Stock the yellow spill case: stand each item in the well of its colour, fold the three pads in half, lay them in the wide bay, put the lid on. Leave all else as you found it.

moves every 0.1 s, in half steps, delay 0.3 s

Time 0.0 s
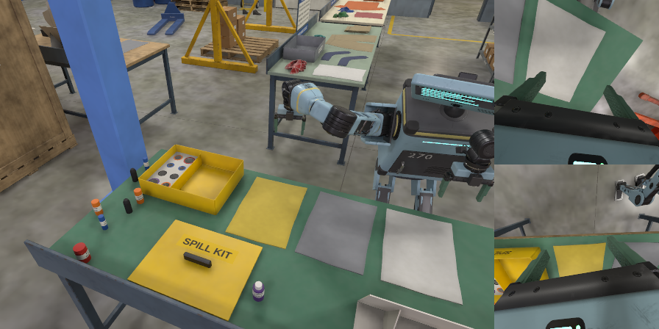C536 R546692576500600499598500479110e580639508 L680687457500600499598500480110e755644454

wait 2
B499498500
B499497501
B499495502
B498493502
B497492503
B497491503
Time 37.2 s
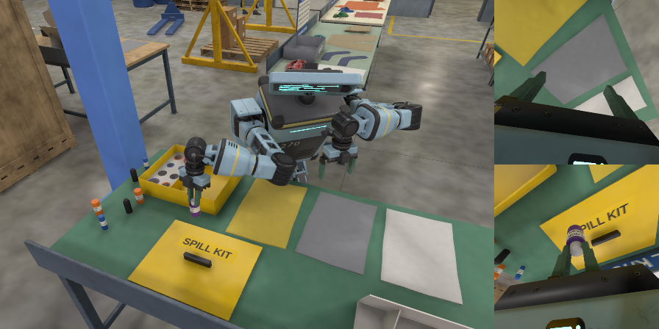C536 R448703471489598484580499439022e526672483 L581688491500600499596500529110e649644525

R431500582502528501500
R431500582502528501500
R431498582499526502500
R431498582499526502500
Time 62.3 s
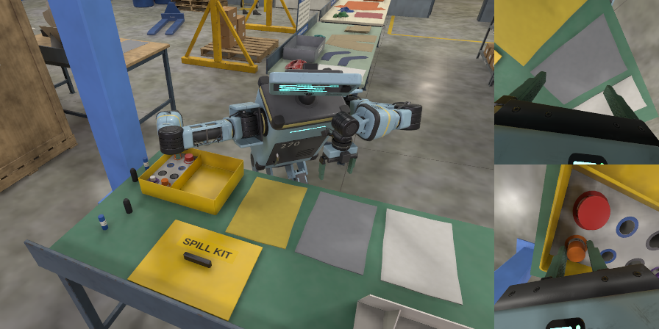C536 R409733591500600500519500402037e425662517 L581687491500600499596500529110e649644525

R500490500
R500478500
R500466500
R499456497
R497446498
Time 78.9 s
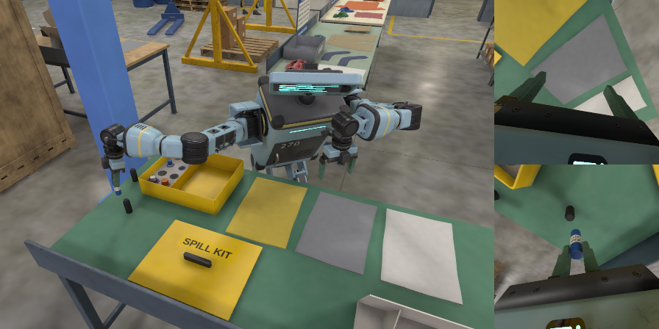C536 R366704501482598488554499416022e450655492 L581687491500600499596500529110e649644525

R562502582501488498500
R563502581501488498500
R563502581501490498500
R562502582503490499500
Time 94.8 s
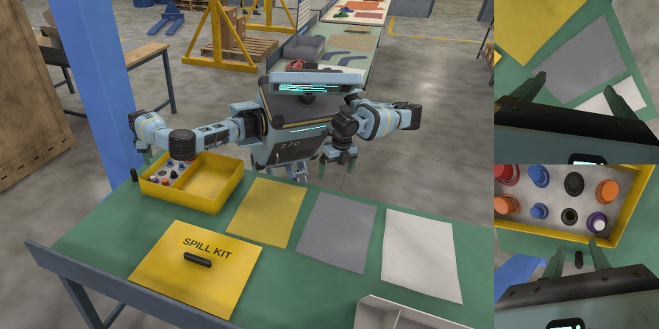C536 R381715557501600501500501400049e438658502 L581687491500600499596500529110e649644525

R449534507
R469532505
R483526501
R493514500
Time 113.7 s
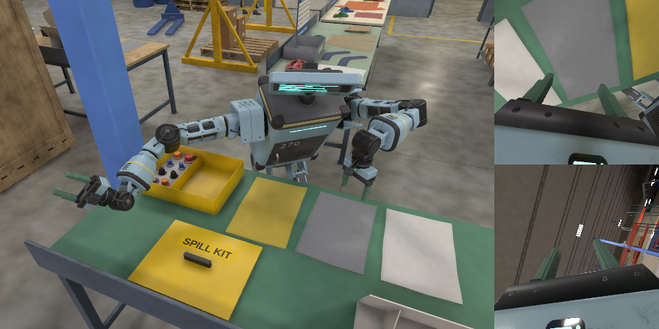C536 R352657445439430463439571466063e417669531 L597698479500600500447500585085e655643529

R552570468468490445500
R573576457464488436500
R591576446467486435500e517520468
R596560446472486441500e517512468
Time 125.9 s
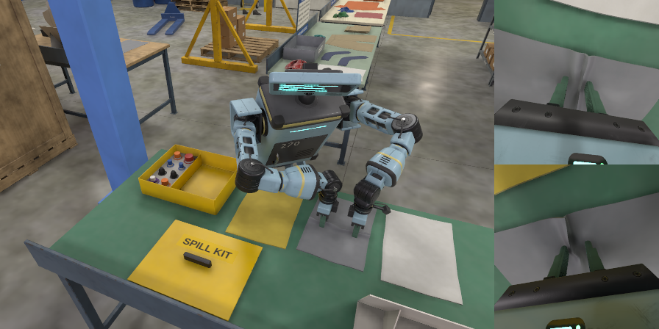C536 R575745486501600500543500590032e499676477 L606745471500600500457500410032e652657522

hold
R499508502502500501494 L500506500500500500494
hold
hold
hold
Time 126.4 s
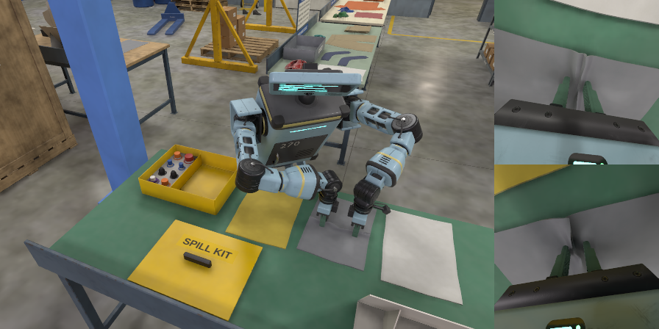C536 R575745486501600500543500590026e499676477 L606745471500600500457500410026e652657522

R499508502500500500493 L502506501500500500493
hold
hold
L501506498
R497508501502500501493 L501506498500500500494
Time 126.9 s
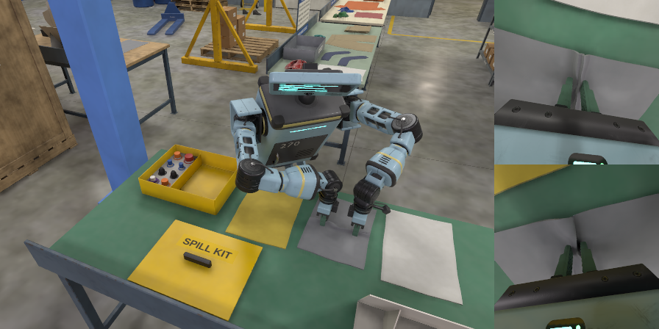C536 R575745486501600500543500590016e499676477 L606745472500600500457500410016e652657522

hold
R499508502502500501497 L501506498500500500496
hold
R499508502502500501497 L501508498500500500497
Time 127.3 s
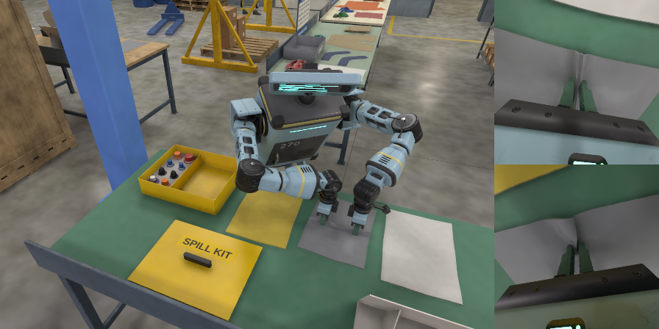C536 R575745486501600500543500590010e499676477 L606745472500600500457500410012e652657522

hold
hold
hold
L501508498500498500497
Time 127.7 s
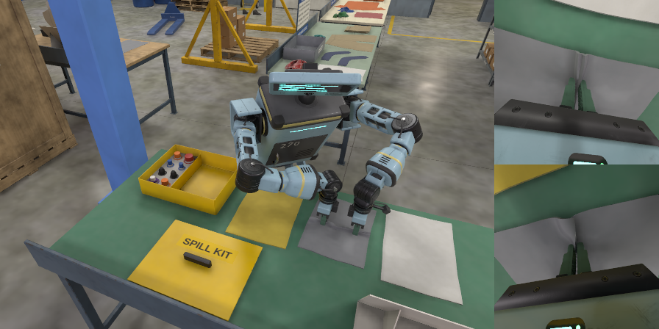C536 R576745486501600500543500590005e499676477 L606745472500600500457500410008e652657522

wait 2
R497498501 L501498498
R497488501 L501488498
R499478502 L501478498
R499470502 L503468499
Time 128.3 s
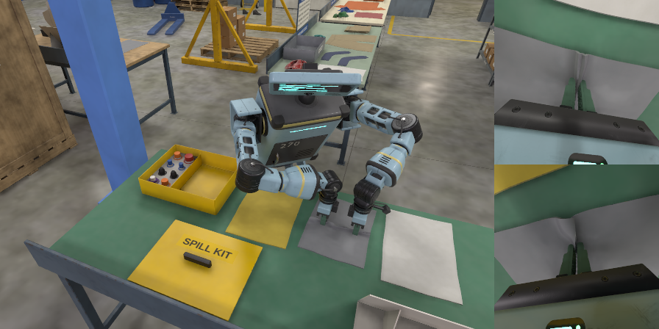C536 R576745486501600500543500590005e499676477 L606745472500600500457500409007e652657522

R500466500 L503466499
R500464500 L500464500
R500456500 L500454500
R500444500e497464501 L500444500
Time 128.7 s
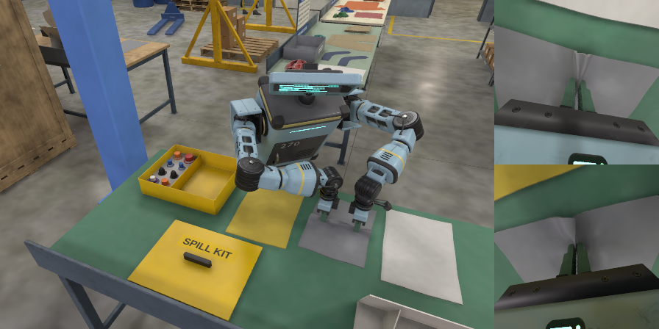C536 R575740486501600500543500590005e499674477 L606740472500600500458500409007e652654523

R500436500 L501438498
R500434500 L500436500
R498436499 L500434500
R500434500 L500432500
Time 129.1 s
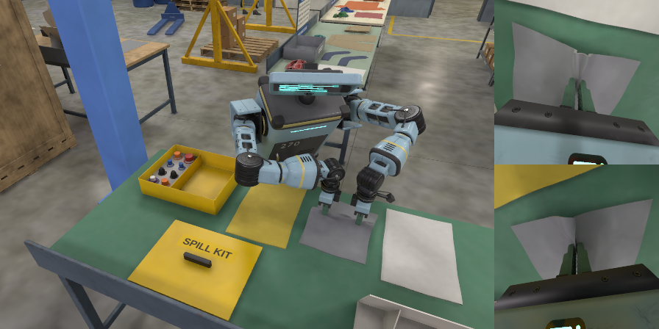C536 R575729486501600500543500590005e498668477 L606729471500600500458500409007e653649525

R500432500 L502434501
R501432503e503460507 L502434501e501484505
R504434509e505458508 L505434508e501466517
R507436516 L505436515500502500500e502456524
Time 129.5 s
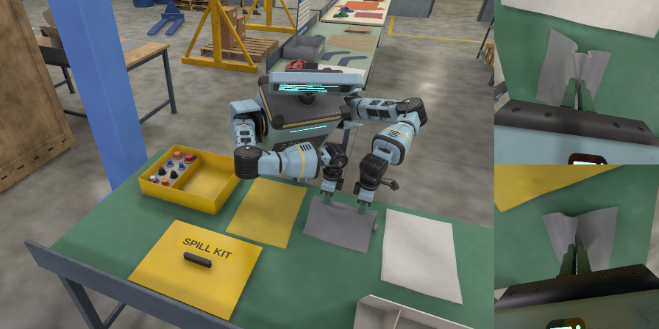C536 R575714486501600500543500590005e498661478 L606715472500600500458500409007e654642528

R508440526500502500500 L506438525
R511442532500504500500 L510444530500502500500
R513448541 L513448536500504500500
R515450544500504500500 L515452542
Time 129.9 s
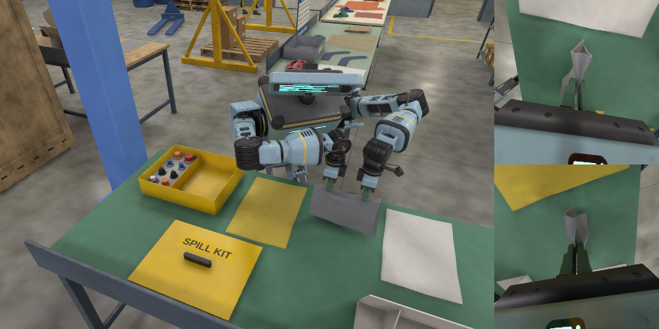C536 R576700488501600500543500590005e499653479 L606700474500600500457500410007e654635532

R516452547 L515452544500504500500
R517454545502504501500 L515454542e530494528
R513460541 L513460536501502498500e528504519
R511468532500502500500 L510468530501502498500e524508515
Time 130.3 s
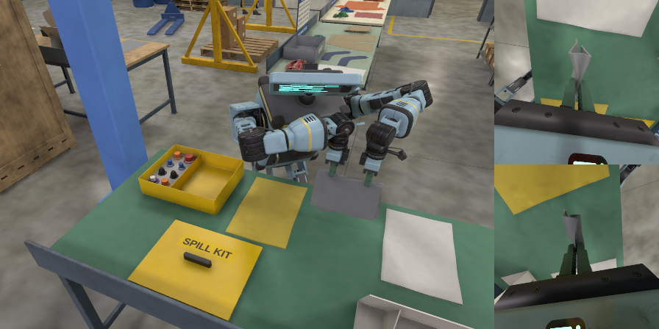C536 R579689497501600500546500589005e503646481 L609689482500600499455499411007e659629539

R509476524500502500500 L505476522500502500500e517506510
R506484518 L504484516e512506507
R502492508 L503492507
L502498501
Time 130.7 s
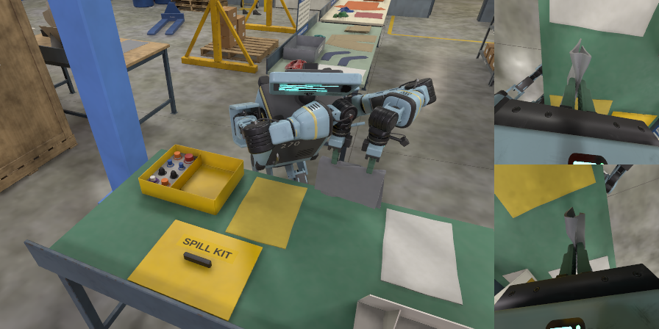C536 R582681505501600500547500588005e508640484 L612681490500600499453500412007e665629544

hold
R500500500
hold
hold
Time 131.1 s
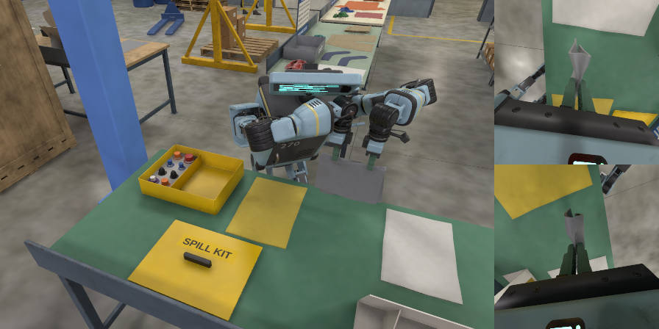C536 R582679507500600500547500588005e509639485 L612679491500600499453500412007e667629545

L500500500500502500500
B500500499
B500500494
B500501487
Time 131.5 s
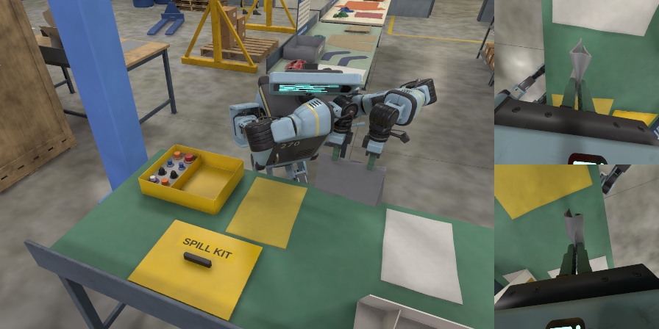C536 R582679507500600500547500588005e509639485 L612679491500600499453500412007e667629545

B500501480
B500502473
B499502466
B499503459
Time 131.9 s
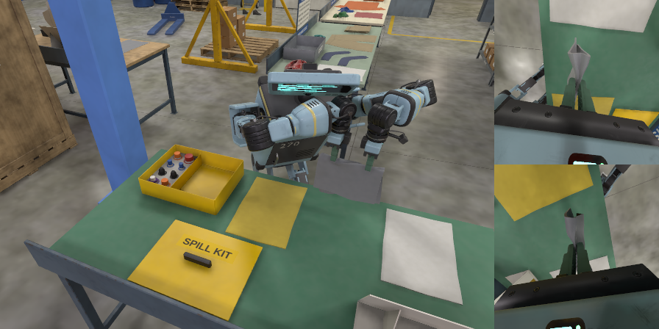C536 R580679506500600500550500587005e507639486 L609679490500600500450500413007e666629543

L500500500 B500503453
B500504447
B500504442
B499504437
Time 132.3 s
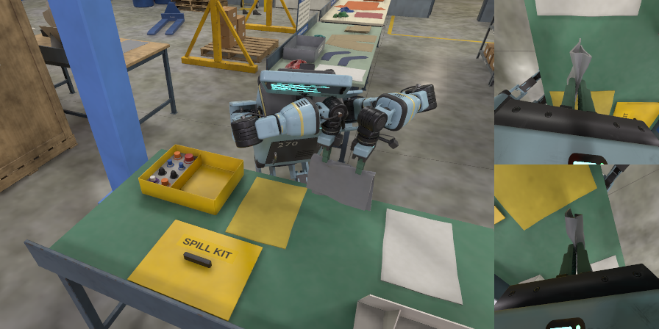C536 R571679504501600500559500581005e497639491 L598679485500600500441500419007e661629532

B499504432
B500505428
B500505424
B500505421
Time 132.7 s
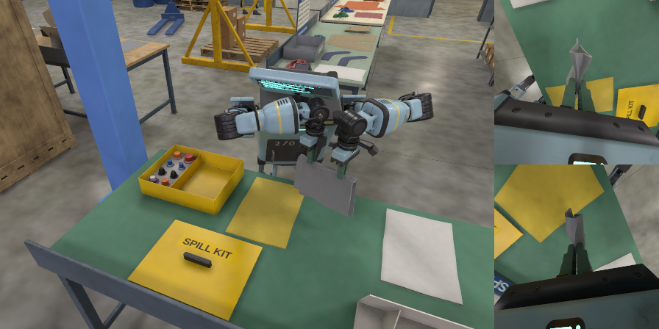C536 R558679503500600500571500571005e482639502 L582679479500600500429500430007e650630514

B499505419
B499506418
B499506417
B500506416
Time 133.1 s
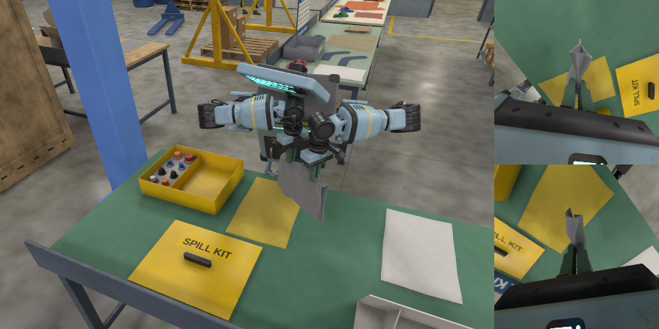C536 R536679505501600500586500550005e464639521 L553679475500600500413500450007e631630495

B500505415
B500505417
B500505418
B499505420
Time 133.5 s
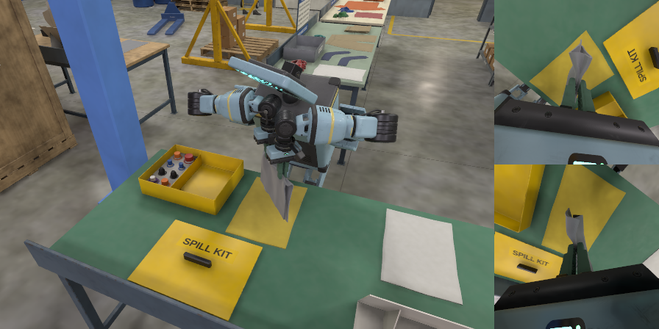C536 R519679511500600500595500530005e451639546 L529679479500600500404500470007e605630479

B499505423
B499505427
R500498500502502501500 B500505430
B500505434
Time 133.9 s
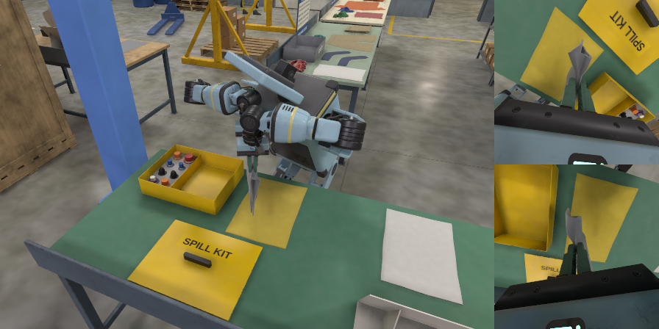C536 R499679524500600500600500502005e444639573 L500679490500600500400500498007e577630470

R500500500 B500504439
R500502500500500500500 B499503444
B499503450
B500503456
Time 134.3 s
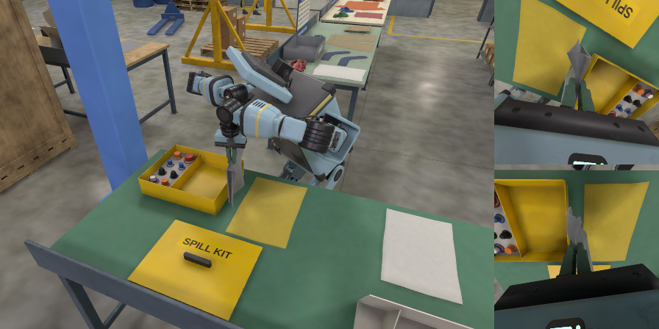C536 R487679537500600500598500481005e444638597 L481679504500600500402500519007e551630468

B500503463
B500502470
B500502476
R501498503 B500501483
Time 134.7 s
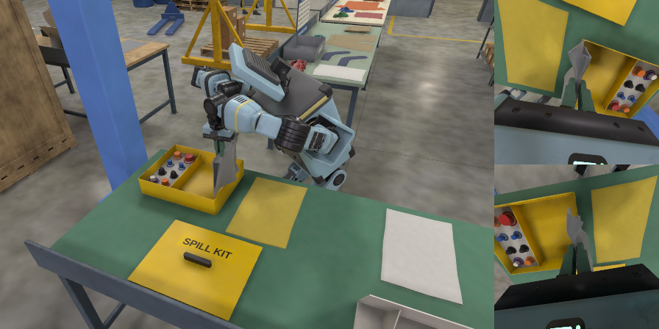C536 R481679547500600500594500467005e446639614 L470679516500600500406500533007e533630470

B500500490
hold
hold
hold
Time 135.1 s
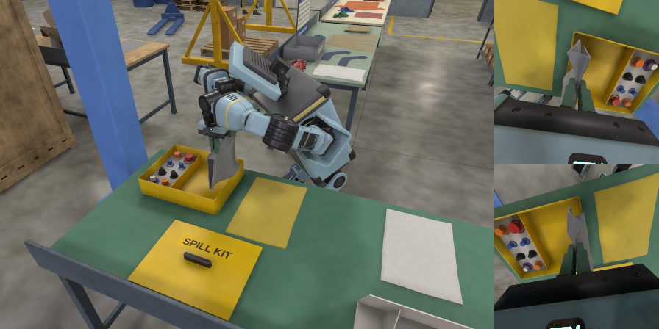C536 R478679552500600500592500461005e449639622 L465679521500600500408500539007e524630472

hold
hold
hold
hold
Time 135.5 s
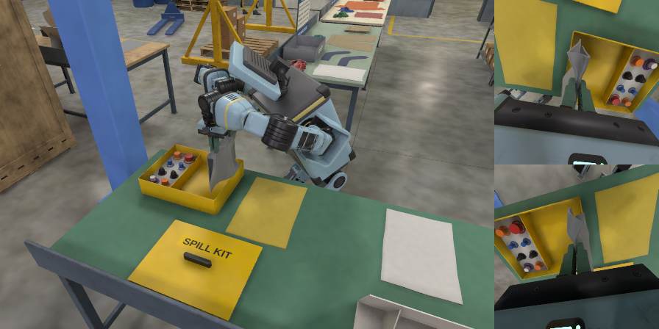C536 R478679552500600500592500461005e449638623 L465679521500600500408500539007e523630472

hold
hold
hold
hold
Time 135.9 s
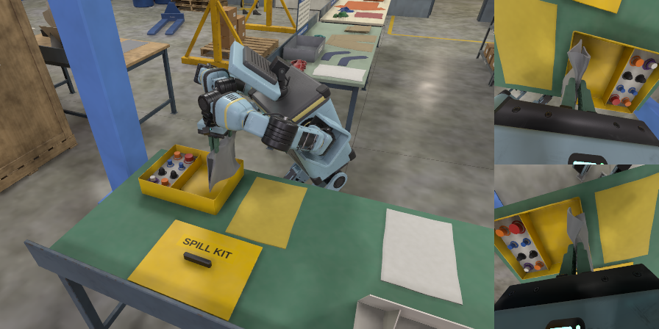C536 R478679553500600500592500461005e449638623 L465679521500600500408500539007e523630472

hold
hold
hold
hold
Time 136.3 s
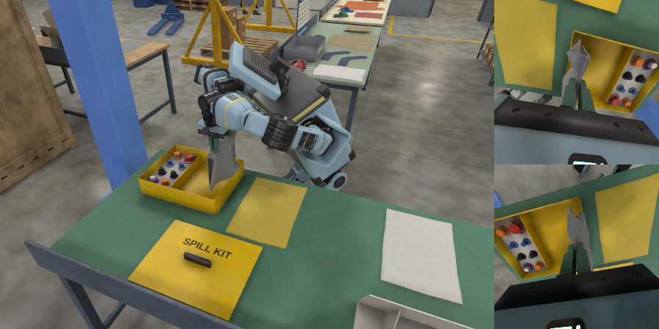C536 R478679553500600500592500461005e449638623 L465679521500600500408500539007e523630472

hold
hold
hold
hold
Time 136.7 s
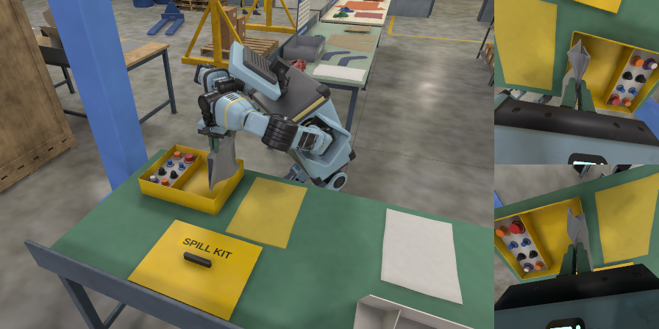C536 R478679553500600500592500461005e449638623 L465679521500600500408500539007e523630472

R493498503 L493498503
R487494506 L487494506
R480492509 L480492509
R477492512 L478492510
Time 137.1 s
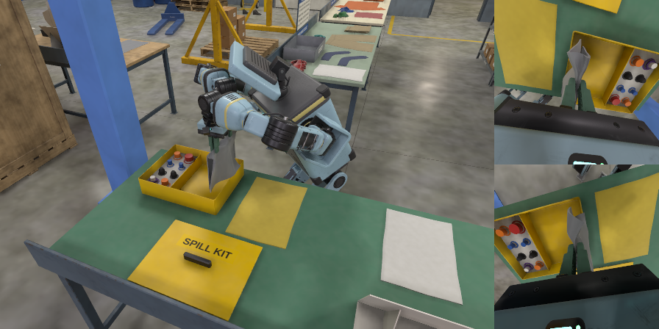C536 R478679553500600500592500461005e449638623 L465679521500600500408500539007e523630472

R477498512 L477498512
R480508509 L479508508
R490522505 L491522504
R501534498 L501534498
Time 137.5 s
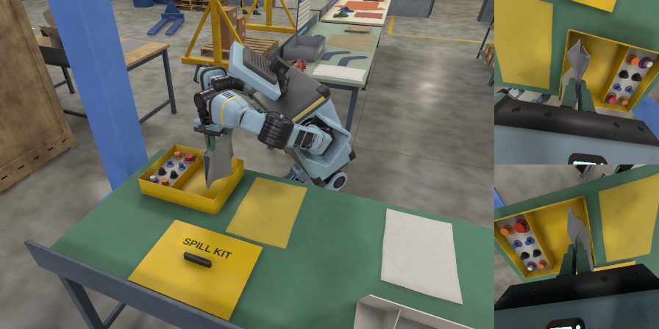C536 R473677555500600500592500461005e448639626 L460678523500600500408500539007e520629475

R509542496 L508542495
R512544496 L510544495
R512540496 L510540495
R512536496 L512536496
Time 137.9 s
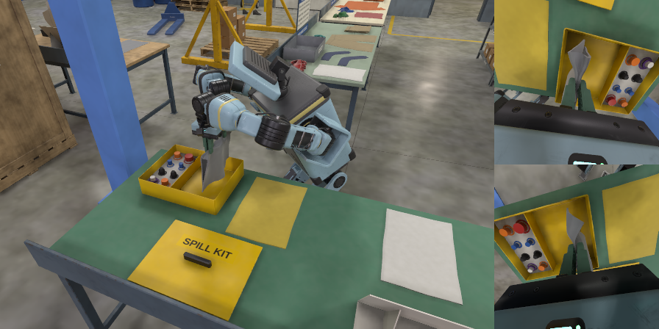C536 R472683555500600500592500461005e447642627 L459683524500600500408500539007e518631476

R512534496 L515532495
R515532495e500506493 L516530493
R516532493 L516532493
R516530493 L514532492
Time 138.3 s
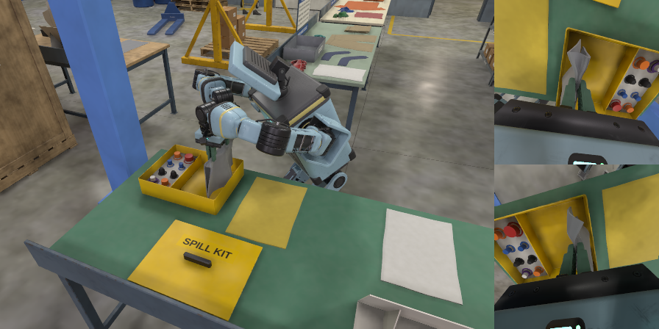C536 R474691554500600500592500461005e446646626 L461692523500600500408500539007e518635473

R516532493 L514532492
R512530496 L512530496
R502530501 L501528498
R489526507 L488526504e489504507
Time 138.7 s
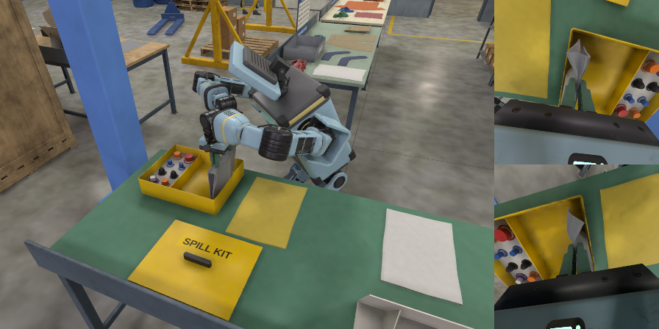C536 R477698553500600500592500461005e445648623 L464698522500600500408500539007e520637470

R480522509 L480522509
R478520510 L478520510
R478522510 L479520508
R478522510 L479520508
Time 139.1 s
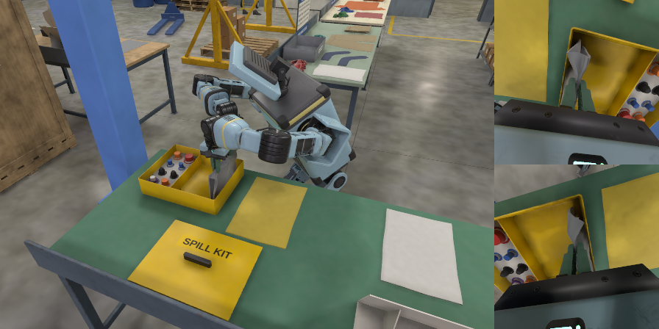C536 R477704553500600500592500461005e445651623 L464705522500600500408500539007e519640469

R479520511 L478520510
R479520511 L478522510
R478522510 L478522510
R478524510 L478524510
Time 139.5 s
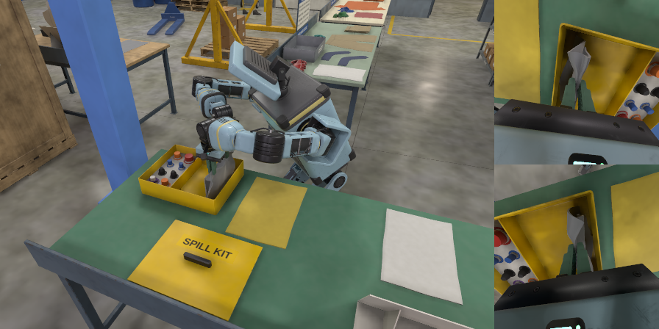C536 R472709555500600500592500461005e443655626 L459709524500600500408500539007e515642472

R475526511 L475526511
R472530511 L472530511
R471532513 L471530513
R470532515 L471532513
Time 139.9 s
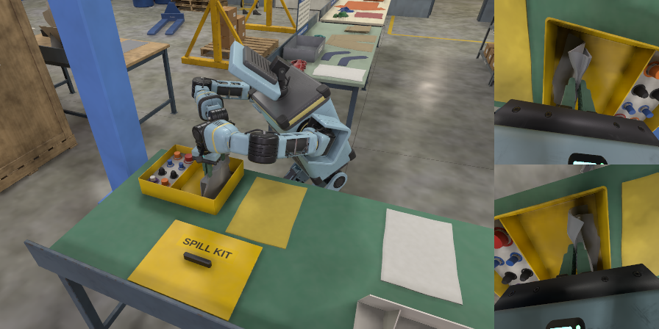C536 R467714557500600500592500461005e442658630 L454714526500600500408500539007e510645475

R471532513e497512517 L471532513
R471532513 L472532511
R471530513 L470530510
R471532513 L469532512
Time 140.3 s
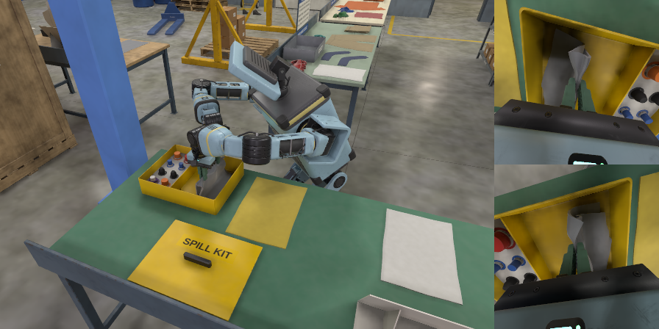C536 R461721560500600500592500461005e441662634 L448721529500600500408500539007e505649480

R471532513 L469532512
R471532513 L471532513
R471532513 L471530513
R473532514 L472530511
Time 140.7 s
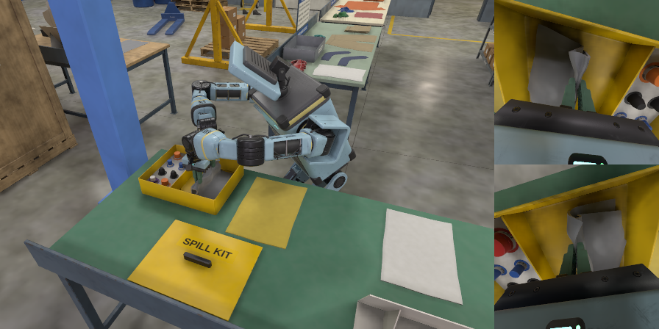C536 R455728562500600500592500461005e440666638 L442728531500600500408500539007e500654485

R474528512 L475526511
R478524510 L478524510
R480522509 L479522508
R483520508 L481522507
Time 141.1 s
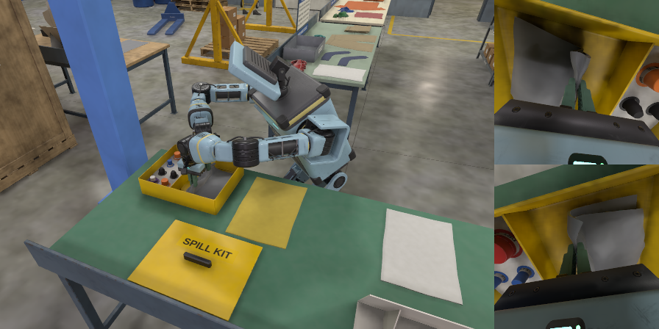C536 R448735565500600500592500461005e440670641 L435735534500600500408500539007e496660490

R483520508 L484518507
R484518507e500502504 L484518507
R487516506 L485516505
R491510504 L491512504
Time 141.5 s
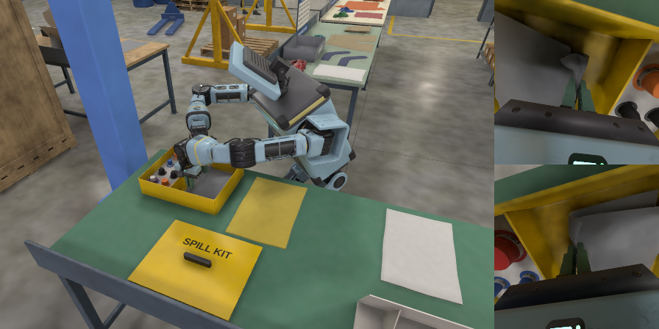C536 R444739567500600500592500461005e440673643 L431740536500600500408500539007e493664495

R496506502 L495506501
hold
R499502502
hold
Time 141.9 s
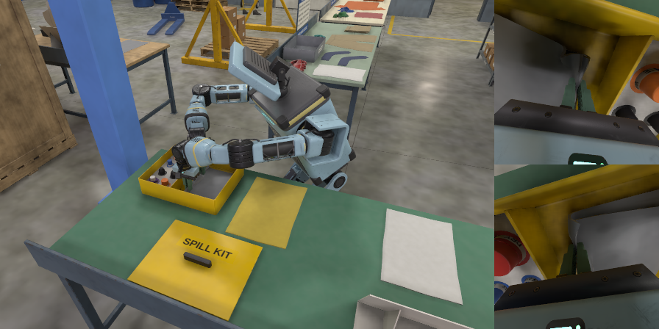C536 R442742568500600500592500461005e439673644 L429742537500600500408500539007e492667499

hold
R495502501 L495502501
R491502504 L491502504
R490500505 L490502505
R491500504502500501517 L491502504500500500515
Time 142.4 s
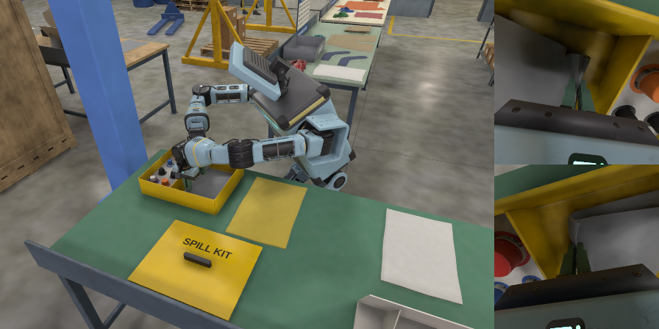C536 R441742568500600500592500461005e439674644 L428742537500600500408500539007e492667499

L495502501
R497502501500500500500
R500500500
hold
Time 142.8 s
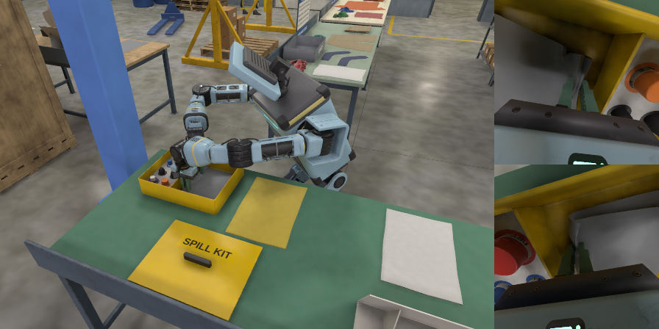C536 R439742569500600500592500461016e439674645 L426743537500600500408500539022e491668501

hold
hold
hold
hold
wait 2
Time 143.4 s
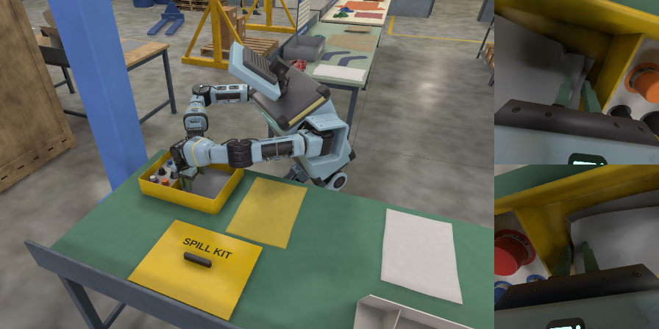C536 R439742569500600500592500461022e439674645 L426743538500600500408500539022e491668501

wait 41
R497494501 L496494502
R493486503 L493486503
R491482504 L491482504
R492480505 L491480504
R495474501 L496476502
R497470501 L498470499
R501462498 L501462498
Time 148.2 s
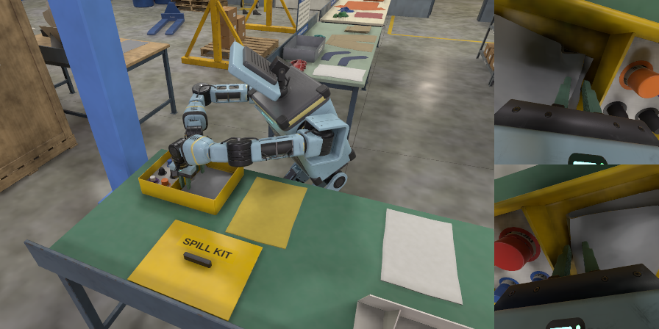C536 R438740569500600500592500461022e439673646 L425740538500600500408500539022e490667502

R504456498500500500508 L503456499500500500507
R509452496e502470501 L509454496
R518454494500500500520 L516454493500500500513
R526452488 L526452488
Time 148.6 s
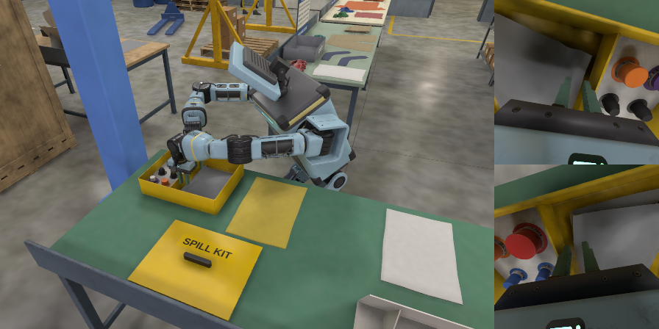C536 R438733569500600500592500461022e440670646 L425734538500600500408500539022e491664502

R535452484501500498511 L535452484500500500511
R536452482 L538452483
R533458485500500500507 L534456486500500500507e522460471
R526464488 L526464488
